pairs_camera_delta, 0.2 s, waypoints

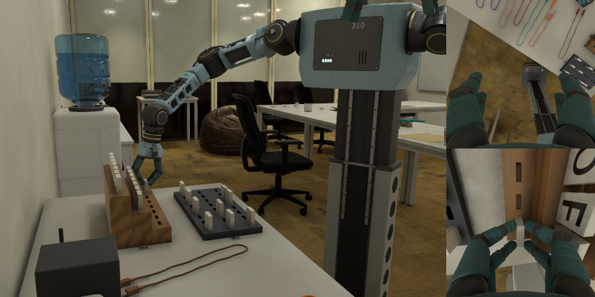R -262 107 1334, -17 97 14, -92 -11 -37, 11, tips 19 -13 131, 19 13 131, -19 13 131, -19 -14 131. L 279 -232 665, 0 98 21, -77 -13 62, 112, tips 19 66 131, 19 -66 131, -19 -66 131, -19 66 131. Base. Camera 468, 1 -98 -20

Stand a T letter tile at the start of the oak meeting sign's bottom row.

R: position x=+2 y=-18 z=-4 grip=+6 thumb thumb_x=+0 thumb_y=-3 thumb_z=+0 index index_x=+0 index_y=+3 index_z=+0 middle middle_x=+0 middle_y=+3 middle_z=+0 ring ring_x=+0 ring_y=-3 ring_z=+0 | L: position x=+0 y=+0 z=-1 rotation rx=+0.0 ry=+0.0 rz=+0.1 | base forward=+0 left=+0 turn_left=+0.0
